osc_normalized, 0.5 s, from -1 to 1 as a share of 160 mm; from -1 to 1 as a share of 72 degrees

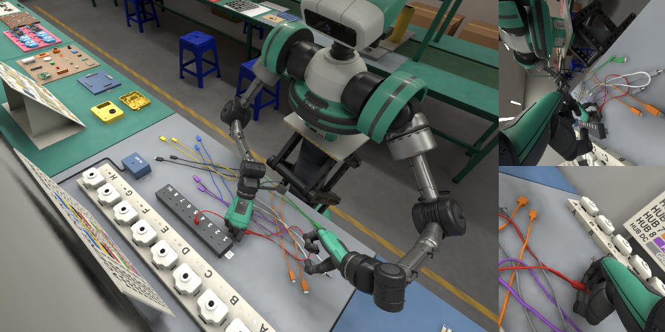R 456 91 -5, 0 0 -100, 86 51 0, 4, tips 18 34 106, 18 61 107, 6 43 74, -10 40 66, -22 39 60. L 437 297 163, 45 -51 -73, 74 67 -1, 13, tips 18 -27 106, 18 -67 108, 7 -44 74, -10 -40 66, -21 -39 60. Base. Camera 748 404 796, -46 -49 -74, -77 64 6

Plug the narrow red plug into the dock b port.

[0.000, 0.000, 0.000, 0.000, 0.000, 0.000, 1.00, 0.003, 0.028, -0.013, 0.007, -0.027, -0.020, 0.000, 0.000, -0.020, 0.000, 0.000, -0.019, 0.002, 0.000, -0.019, 0.000, 0.000, 0.000, 0.000, 0.000, 0.000, 0.72, 0.000, 0.000, 0.000, 0.000, 0.000, 0.000, 0.000, 0.000, 0.000, 0.000, 0.000, 0.000, 0.000, 0.000, 0.000, 0.000, 0.000, 0.000]
